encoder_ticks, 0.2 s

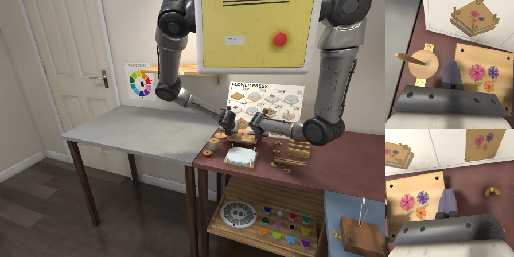R joints -1 7 -40 84 -36 -54 -115, 423 -78 50, 69 -11 -71, -15 -99 1, 0. L joints 37 23 -98 83 -14 -57 -82, 447 77 49, 70 -9 -71, -14 -99 -2, 0. Torso joints 663. Base. Camera -744 14 633, 88 21 -43, 21 -98 -5
2041,2122,1590,2999,1634,1436,745,0,2465,2313,929,2990,1885,1404,1120,0,663,0,0,2048

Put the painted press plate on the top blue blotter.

2008,2135,1580,3086,1640,1390,720,0,2466,2344,929,3085,1890,1351,1106,0,663,0,0,2048
